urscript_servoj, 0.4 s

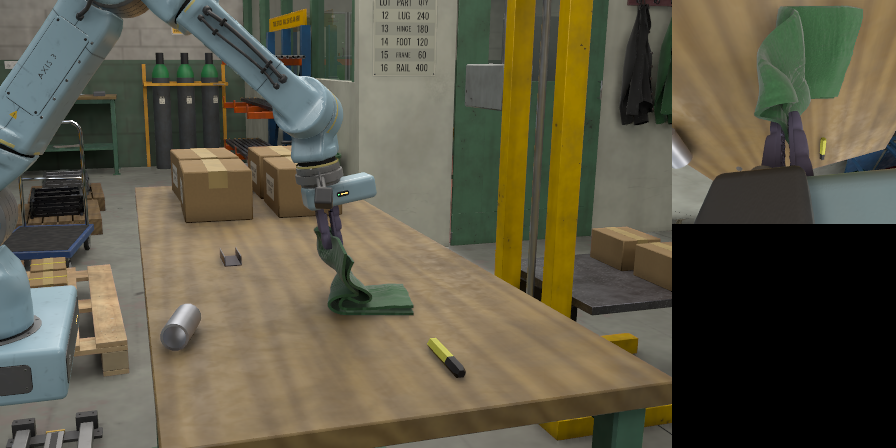R joints 3 29 -15 104 3 46 -129, 570 -121 109, 17 0 -99, 99 0 17, 5. Torso joints 496. Base. Camera 285 -1154 369, 27 94 -21, 96 -27 0
servoj([0.0550, 0.5064, -0.2604, 1.8092, 0.0514, 0.8056, -2.2456])
rq_move(238)
set_torso([0.496])
set_base([0.000, 0.000, 0.0000])

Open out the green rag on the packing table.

servoj([0.3191, 0.4198, 0.0045, 2.2233, 0.4129, 0.2461, -2.3978])
rq_move(255)
set_base([0.000, 0.000, 0.0001])
